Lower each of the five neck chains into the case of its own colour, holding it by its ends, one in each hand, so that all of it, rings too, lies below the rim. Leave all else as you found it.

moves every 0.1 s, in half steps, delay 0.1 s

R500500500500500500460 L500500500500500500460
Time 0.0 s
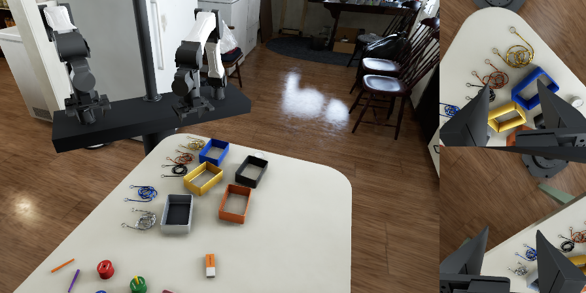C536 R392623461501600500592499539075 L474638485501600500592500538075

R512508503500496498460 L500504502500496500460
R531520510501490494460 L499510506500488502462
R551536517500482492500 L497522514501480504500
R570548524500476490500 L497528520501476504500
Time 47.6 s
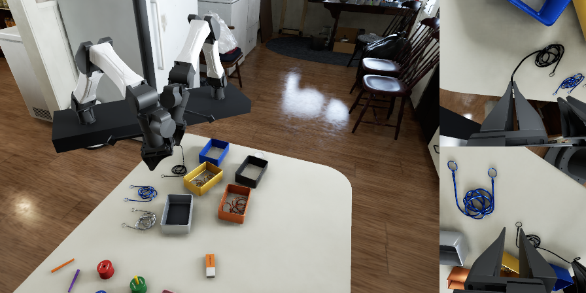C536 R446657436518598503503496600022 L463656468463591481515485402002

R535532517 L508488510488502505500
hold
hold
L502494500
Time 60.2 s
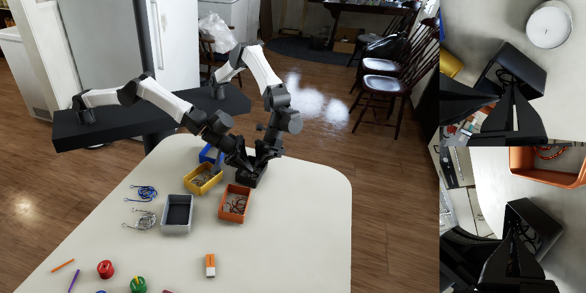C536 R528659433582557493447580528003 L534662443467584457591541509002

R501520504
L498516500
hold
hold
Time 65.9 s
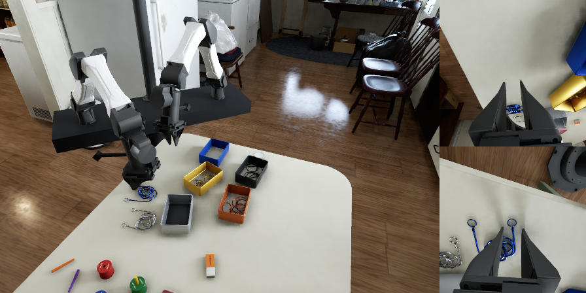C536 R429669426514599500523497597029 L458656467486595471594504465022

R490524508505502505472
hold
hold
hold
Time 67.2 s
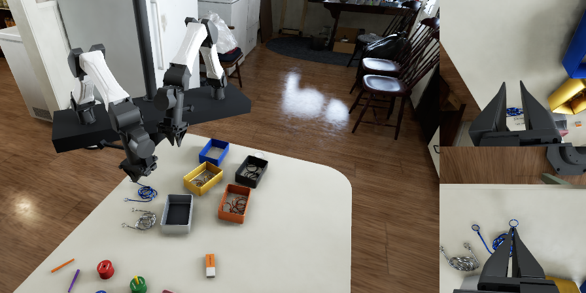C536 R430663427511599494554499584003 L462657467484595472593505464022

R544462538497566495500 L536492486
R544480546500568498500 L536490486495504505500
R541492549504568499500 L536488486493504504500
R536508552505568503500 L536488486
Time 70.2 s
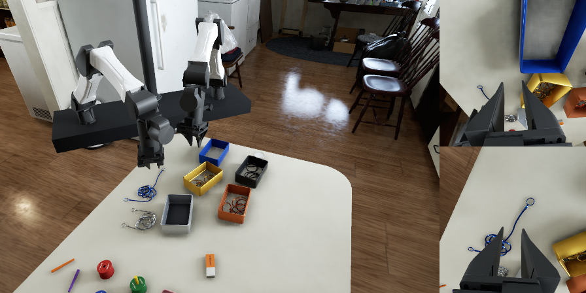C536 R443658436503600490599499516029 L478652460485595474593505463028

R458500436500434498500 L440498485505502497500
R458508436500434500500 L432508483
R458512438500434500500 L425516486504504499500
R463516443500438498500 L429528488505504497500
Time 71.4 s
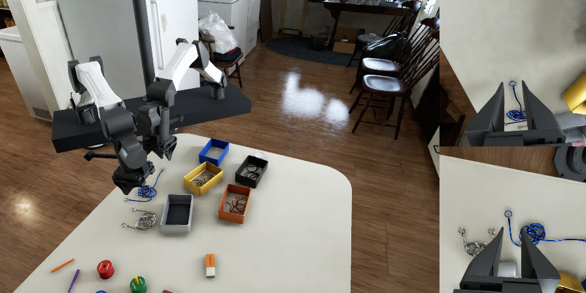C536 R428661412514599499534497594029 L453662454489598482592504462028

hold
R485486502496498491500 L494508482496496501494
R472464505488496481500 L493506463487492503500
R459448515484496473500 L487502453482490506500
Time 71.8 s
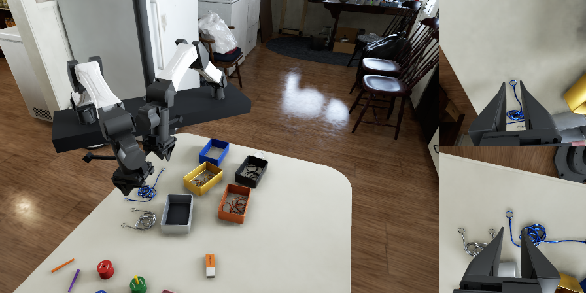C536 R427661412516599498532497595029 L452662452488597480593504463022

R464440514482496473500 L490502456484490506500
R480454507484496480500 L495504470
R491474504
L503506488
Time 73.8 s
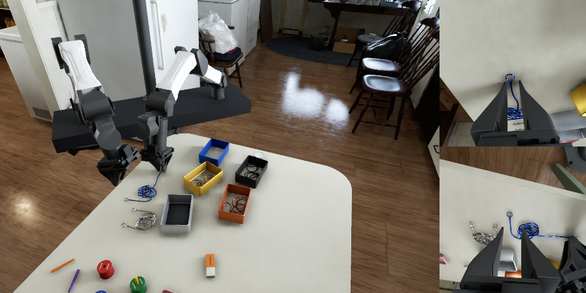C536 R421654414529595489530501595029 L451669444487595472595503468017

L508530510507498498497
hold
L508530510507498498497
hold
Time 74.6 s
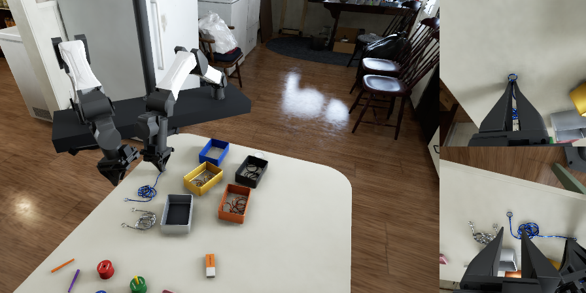C536 R421654414529595489530501595029 L451669444487595472595503468003

hold
hold
hold
R506504500503496505494 L508496510504500501508
R514514495507492512500 L510462509500500502500
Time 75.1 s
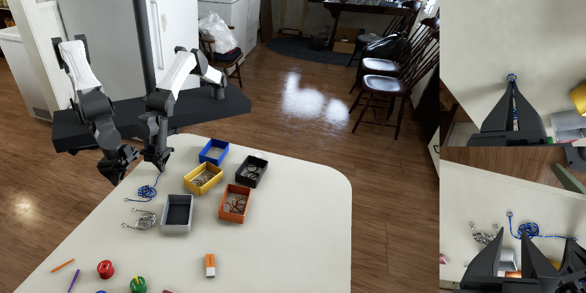C536 R421654415529595490530501595029 L451668444487595472595503468003

R519522488508492516500 L514440512497500503500
R526530488508490518500 L513424507493500504508
R527532492508488516500 L510422502490500506500
R524532494509488515500 L510430502
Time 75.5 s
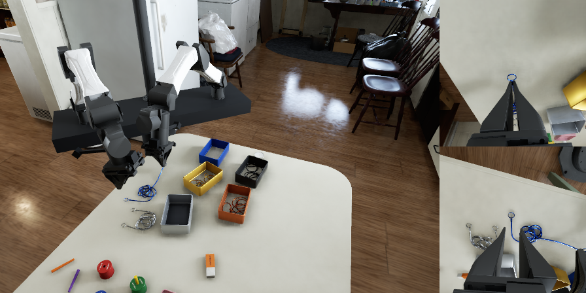C536 R424657413521598495526499597023 L452662446486595471595504468003

R522530495507490512500 L509446506495502505500
R518526494505492512500 L510462509
R511520497
hold
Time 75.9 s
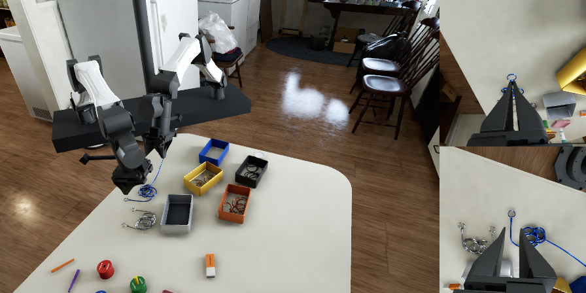C536 R428661411514599500521497598023 L453654446483593468594506467003

hold
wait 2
R502524499
R505538497
R505546497
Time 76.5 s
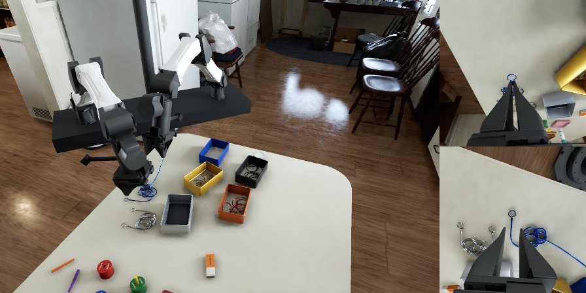C536 R428662411514599500521497598023 L453654446483593468594506467003

R502544500501496504500
R499536504
R499534506
R498530508
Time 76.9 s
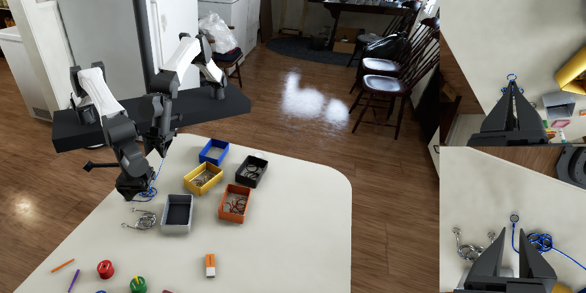C536 R429667410514599500521498598023 L453654446483593468594506467003

R498530508
R498530510505498503500
R497528512
R497526512505498503497
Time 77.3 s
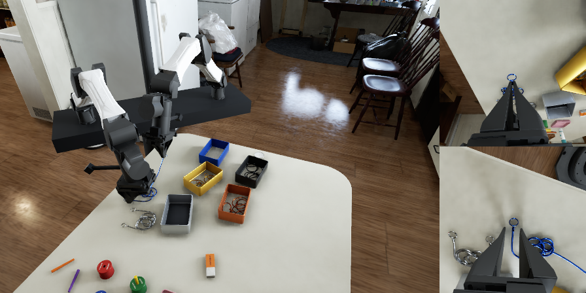C536 R429669411514599500521497598023 L453654446483593468594506467003

hold
hold
R498526508503498503497
hold
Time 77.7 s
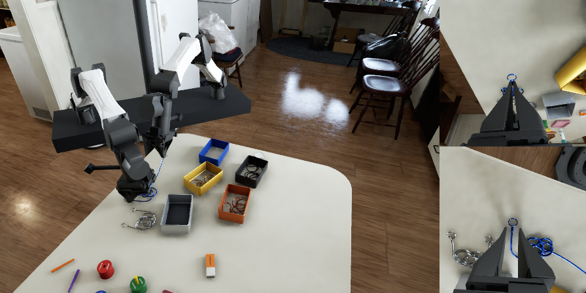C536 R429669411514599500521497598020 L453654446483593468594506467003

R498526508503498505497
hold
R498526508503498503497
hold
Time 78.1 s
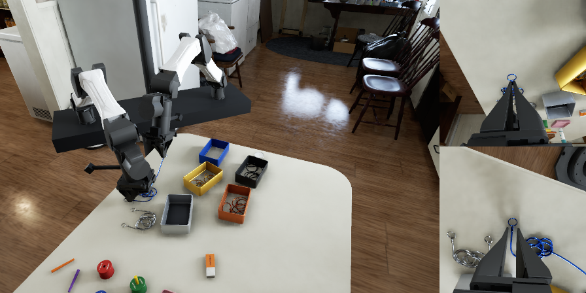C536 R429669411513599500521497598014 L453654446483593468594506467003

R498526508503498503497
hold
R496526507503498503497
hold
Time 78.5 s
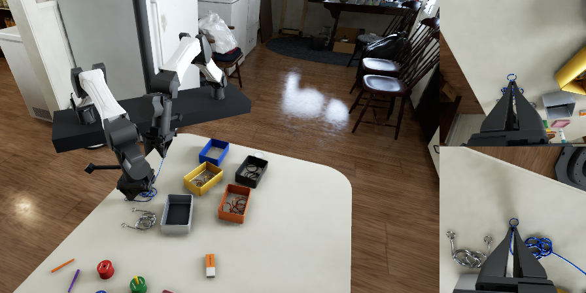C536 R429669411513599500521497598006 L453654446483593468594506467003

hold
hold
hold
R500496502500504498508 L499472485492496506500
R500464498498510493500 L492454467485492511500
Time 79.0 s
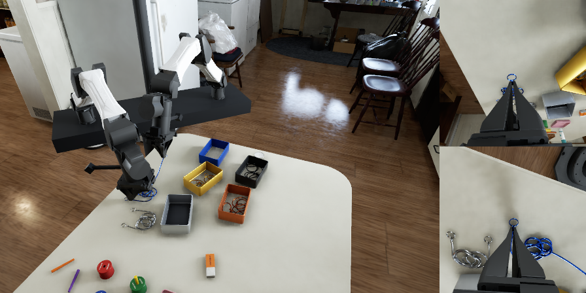C536 R429669411513599500521497598003 L453654446483593468594506467003

R508430494492512490500 L487436452478486515500
R512398484485514486500 L485418443473484518500
R515368475478516480508 L485398436468484521500
R518348467474518473500 L486378433463482524500
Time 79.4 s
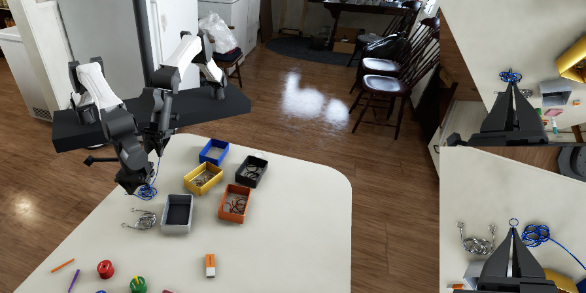C536 R430657410519598494529501596003 L451646438479587456596510475003

R517334465468520469500 L485360435460482527500
R514334470468520469500 L487350443462482530500
R512332478469520468500 L489344454464482530500
R512334486471518468500 L494342466468482529500
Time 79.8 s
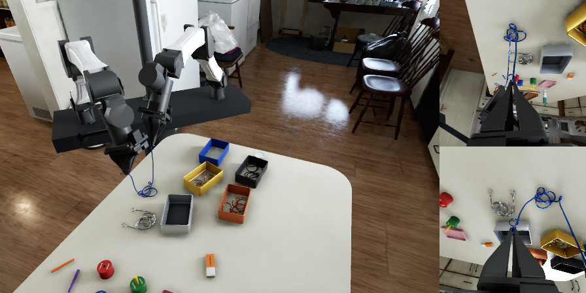C536 R432633405532592476539510591003 L448627430473575439596520482003

R516332500471514466500 L501342480472482530500
R524332510470510464500 L510342494474484529500
R526336521472508464500 L520348511479484528500
R532338531472504462500 L527350525483482527500
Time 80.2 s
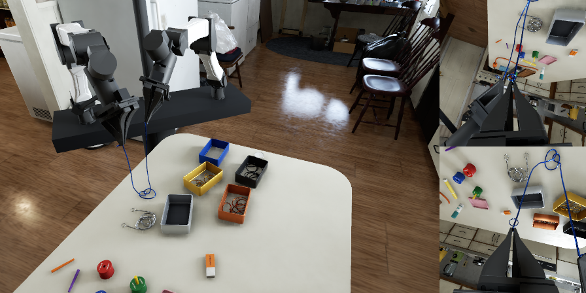C536 R436604406547577457550516585003 L449601427469559425593535489003

R544344546475500461500 L538356538487480526500
R554354557479494460500 L550366547492480525500
R568370568483488461500 L564388557499478522500
R578388577488484464500 L574408566505476520500
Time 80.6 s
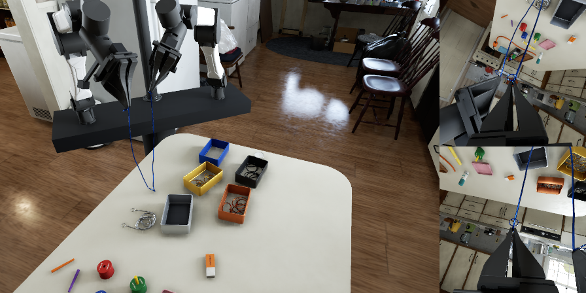C536 R443583413561562451553515584003 L455583433471552420589546498003

R586414587494482468500 L579430571510474517500
R593436591499478471500 L584446577515472516500
R598458594504476474500 L589464582519470515500
R598478594509474480500 L590480584522468512500
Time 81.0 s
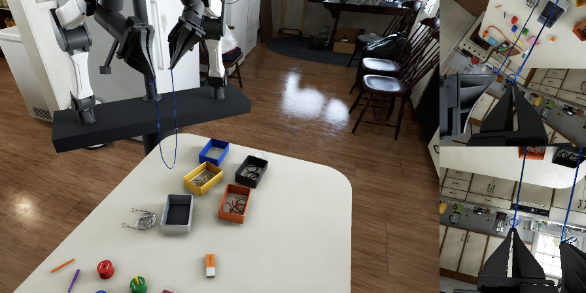C536 R459572428576550458544507589003 L470572445479556420583554516003

R599492591513476483500 L588490584524466512500
R598506586514476485500 L583494582524466512500
R592512576514478487500 L576498577521466514500
R585512573512480486500 L569500573519466513500
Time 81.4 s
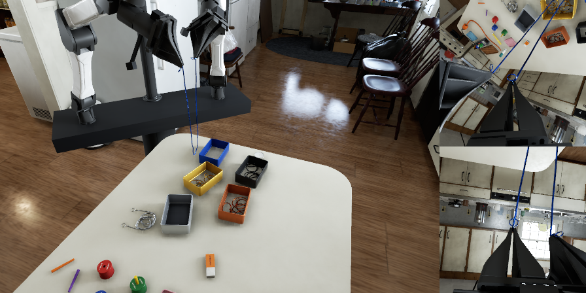C536 R476570444586544474531497595003 L485571459490566425573556540003

R574512566511484488500 L562500567517468513500
R566514560511486490500 L553498559514470512500
R556516547510488492500 L545498550512472511500
R548516539510490492500 L536500544510476511500
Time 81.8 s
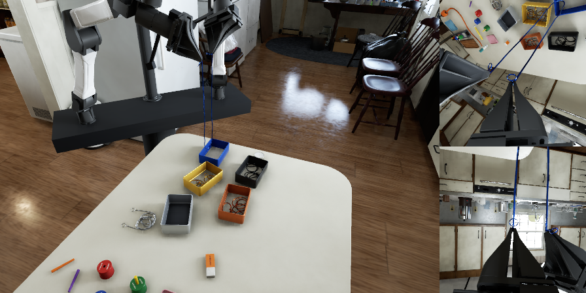C536 R487570456591538484521490597003 L496571469499573431559556558003

R538514528510494494500 L528500536508480510500
R530512522507496496500 L520500528506484508500
R521510514 L512498519
hold
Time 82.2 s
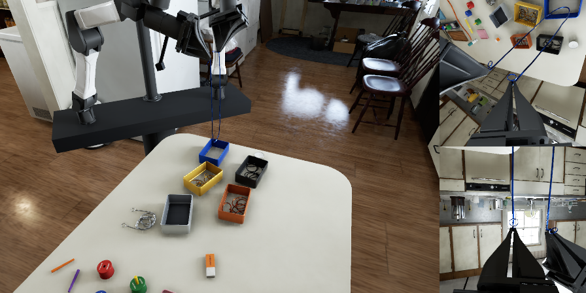C536 R493571460593535488518485597003 L500571474502576435549556567003

hold
hold
hold
hold
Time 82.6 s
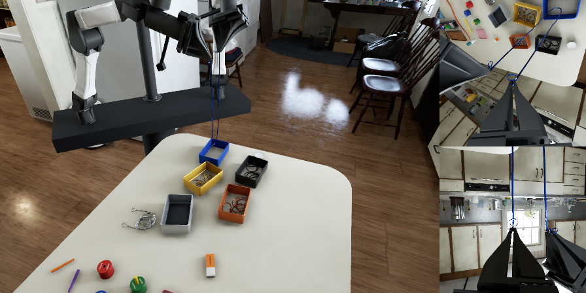C536 R493571460593535488518485597003 L500571474502576435549556567003

hold
hold
hold
hold
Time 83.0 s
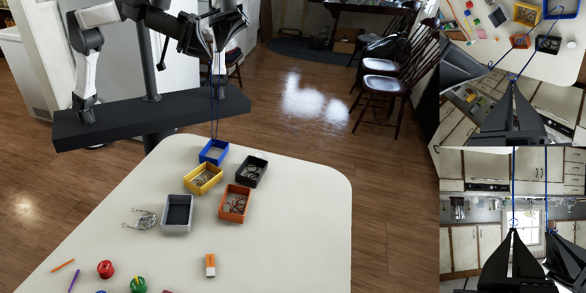C536 R493571460593535488518485597003 L500571474502576435549556567003

hold
hold
hold
hold
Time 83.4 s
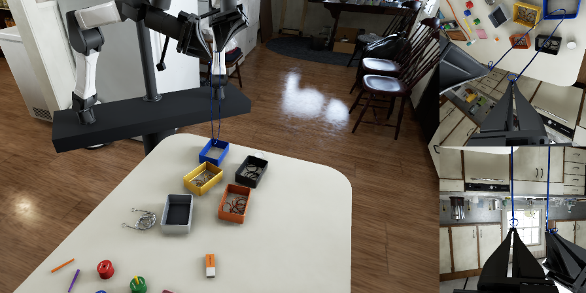C536 R493571460593535488518485597003 L500571474502576435549556567003

hold
hold
hold
hold
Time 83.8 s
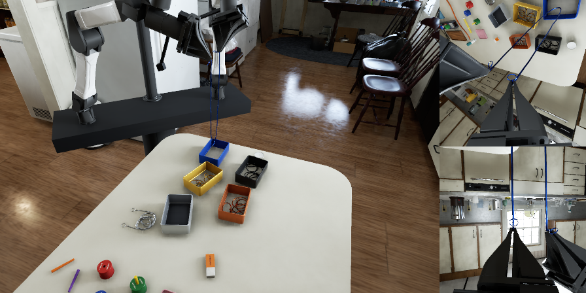C536 R493571460593535488518485597003 L500571474502576435549556567003

hold
hold
hold
hold
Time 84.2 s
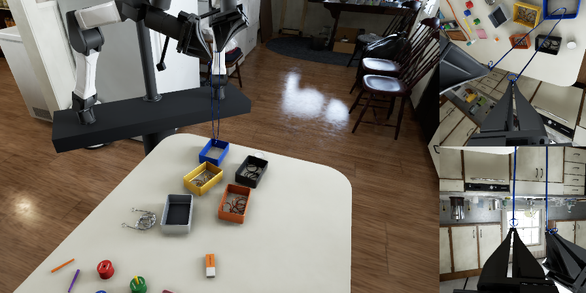C536 R493571460593535488518485597003 L500571474502576435549556567003

hold
hold
hold
hold
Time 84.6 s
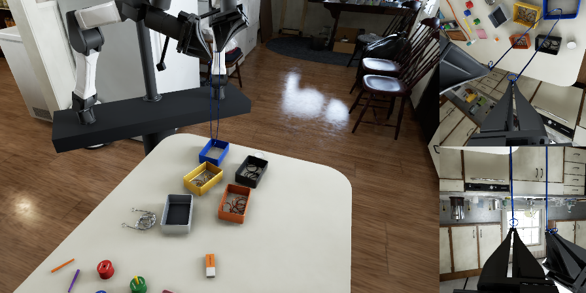C536 R493571460593535488518485597003 L500571474502576435549556567003

hold
hold
hold
hold
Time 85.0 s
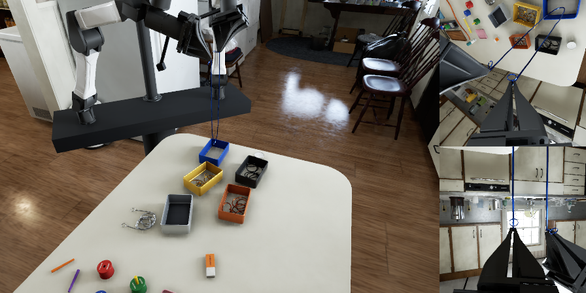C536 R493571460593535488518485597003 L500571474502576435549556567003

hold
hold
hold
hold
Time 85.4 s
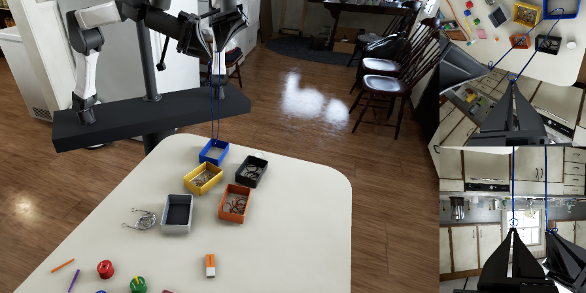C536 R493571460593535488518485597003 L500571474502576435549556567003

hold
hold
hold
hold
